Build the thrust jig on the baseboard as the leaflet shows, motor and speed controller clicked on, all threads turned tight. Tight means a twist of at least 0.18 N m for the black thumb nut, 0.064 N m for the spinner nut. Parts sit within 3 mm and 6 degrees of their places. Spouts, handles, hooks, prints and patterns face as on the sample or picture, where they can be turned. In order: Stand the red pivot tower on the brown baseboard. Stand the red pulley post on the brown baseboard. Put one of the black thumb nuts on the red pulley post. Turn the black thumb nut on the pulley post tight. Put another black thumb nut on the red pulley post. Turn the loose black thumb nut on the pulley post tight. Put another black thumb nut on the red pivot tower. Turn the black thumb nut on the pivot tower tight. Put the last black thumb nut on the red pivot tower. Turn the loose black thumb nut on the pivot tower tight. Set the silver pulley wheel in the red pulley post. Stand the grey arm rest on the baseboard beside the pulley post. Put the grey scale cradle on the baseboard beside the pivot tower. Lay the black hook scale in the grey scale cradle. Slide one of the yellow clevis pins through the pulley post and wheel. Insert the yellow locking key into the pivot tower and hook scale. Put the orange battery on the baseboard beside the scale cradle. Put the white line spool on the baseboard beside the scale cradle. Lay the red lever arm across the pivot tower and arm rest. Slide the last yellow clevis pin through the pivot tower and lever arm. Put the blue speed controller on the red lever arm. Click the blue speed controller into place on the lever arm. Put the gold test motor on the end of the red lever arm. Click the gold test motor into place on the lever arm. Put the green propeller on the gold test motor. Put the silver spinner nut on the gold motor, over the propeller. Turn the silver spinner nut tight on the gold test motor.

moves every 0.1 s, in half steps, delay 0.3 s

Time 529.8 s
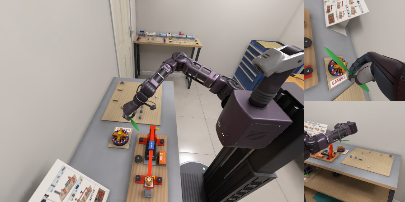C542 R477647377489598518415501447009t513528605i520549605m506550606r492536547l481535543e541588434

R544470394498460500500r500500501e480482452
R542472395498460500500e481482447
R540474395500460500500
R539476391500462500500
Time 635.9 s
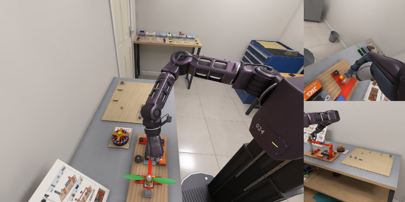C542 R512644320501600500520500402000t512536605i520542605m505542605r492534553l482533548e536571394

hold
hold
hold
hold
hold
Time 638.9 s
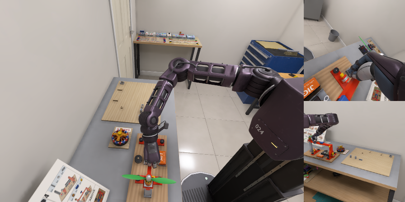C542 R509652319500600500520500402000t512536605i520542605m505542605r492534553l482533548e534578391

hold
hold
hold
hold
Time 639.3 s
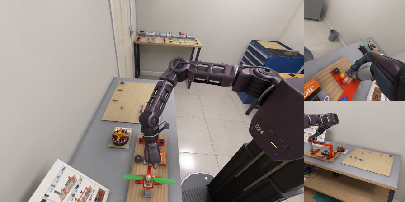C542 R510652319500600500520500402000t512536605i520542605m505542605r492534553l482533548e534577391

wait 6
R503480497t500501499i499500500m500500499r500500501
R504460499t500493500i501508501m500509500l500500501e502470508
R501444504500506502500t500483500i501517501m501518500r500500502
R499440513500512502500t500481500i500520500m500520500l500499502
R497440528498524500500l500500501
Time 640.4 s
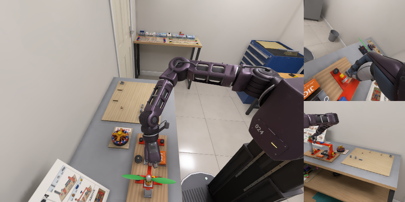C542 R510650319500600500520500402000t512535605i520543605m506543605r492534553l482533548e534577391

R493438545498534500500m499506500r500499501l500500501
R486436559500540500500t500497500
R480436567500540500500e543452557
R472444571501538498500e541462549
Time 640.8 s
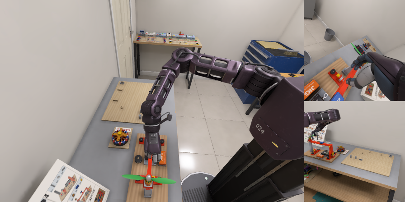C542 R509638323499600499509499400033t512517605i520562606m506563605r492534555l482533549e537569396

R467454572501536498500e540476546
R465472565502532500500e532490535
R470490551500524500500e520498522
R483498529500514500500
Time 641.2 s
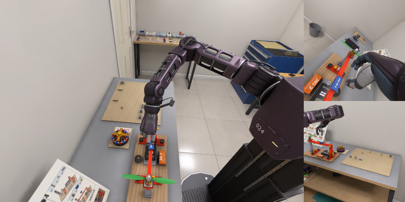C542 R504627337500600499482499402036t512515605i520564606m505564605r492533555l482533550e544560407

hold
R500498498
hold
hold
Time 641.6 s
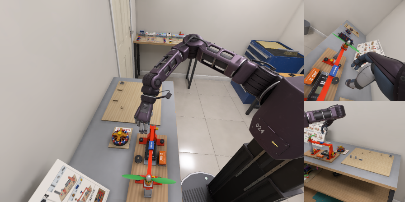C542 R499624346500600499468499405036t512515605i520564606m505564605r492533555l482533550e549559412

hold
hold
hold
hold
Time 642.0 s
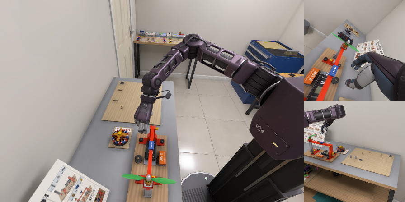C542 R499624346500600499468500405036t512515605i520564606m505564605r492533555l482533550e549559412

hold
hold
hold
hold
